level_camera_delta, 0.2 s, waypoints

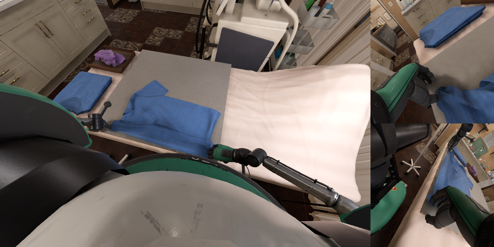R 163 658 138, 2 99 10, -95 -1 30, 31, tips 15 26 124, 21 75 126, 5 69 125, -13 69 122, -28 70 109. L -473 658 326, 4 99 13, 94 1 -33, 34, tips 15 -20 124, 21 -68 125, 4 -68 125, -13 -68 121, -28 -71 109. Base. Head 15 62. Camera 1462, 0 89 46, 100 0 0

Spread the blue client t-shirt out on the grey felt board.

R515501496500500499499t500497500i499493499m500500500r500501500l500503500 L484500506500500500487t500493499i500497500m500498500r500497500l500497500 B500500500 E500500
